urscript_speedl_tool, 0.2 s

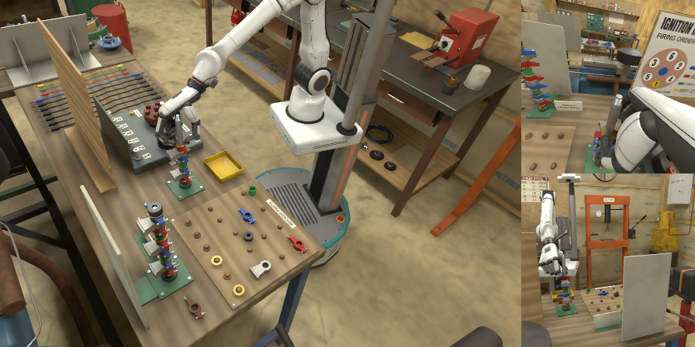R -210 785 899, 13 91 -40, -96 0 -30, 14, tips 25 41 155, 25 88 157, 9 64 89, -15 60 79, -31 59 72. Base. Camera 983, 5 71 71, 100 -8 0

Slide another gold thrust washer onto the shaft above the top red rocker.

speedl(in_tool([-0.003, 0.000, 0.006, 0.00, 0.00, 0.00]), a=5)
rq_move(255)
set_thumb([0.000, 0.000, 0.000])
set_index([0.000, 0.000, 0.000])
set_middle([0.000, 0.000, 0.000])
set_ring([0.000, 0.000, 0.000])
set_little([0.000, 0.000, 0.000])
set_base([0.000, 0.000, 0.00])
